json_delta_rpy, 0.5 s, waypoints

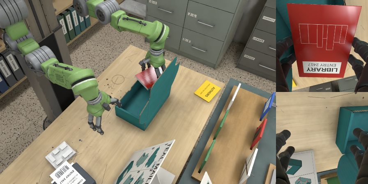R 530 -232 144, 11 21 -97, 0 98 21, 114, tips 18 -65 147, 18 65 147, -18 65 147, -18 -65 147. L 565 99 111, -1 1 -100, -92 38 1, 100, tips 19 59 148, 18 -57 147, -18 -57 147, -18 59 146. Base. Camera 900 -616 934, -32 55 -77, 85 52 1

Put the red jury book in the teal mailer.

{"right": {"position": {"x": -0.9, "y": -1.1, "z": 0.5}, "rotation": {"roll": 0.0, "pitch": -0.1, "yaw": 0.0}, "grip": 0.90, "thumb": {"thumb_x": 0.0, "thumb_y": 0.2, "thumb_z": 0.3}, "index": {"index_x": 0.0, "index_y": -0.4, "index_z": -0.1}, "middle": {"middle_x": 0.0, "middle_y": 0.1, "middle_z": 0.0}, "ring": {"ring_x": 0.0, "ring_y": 0.0, "ring_z": 0.1}}, "left": {"position": {"x": 13.5, "y": -109.7, "z": -1.7}, "rotation": {"roll": -0.3, "pitch": -0.6, "yaw": 21.5}, "grip": 0.68, "thumb": {"thumb_x": 0.0, "thumb_y": -11.0, "thumb_z": 1.5}, "index": {"index_x": 0.0, "index_y": 20.7, "index_z": 0.7}, "middle": {"middle_x": 0.0, "middle_y": 22.6, "middle_z": 0.6}, "ring": {"ring_x": 0.0, "ring_y": -26.0, "ring_z": 0.7}}, "base": {"forward": -0.1, "left": 0.0, "turn_left": 0.0}}
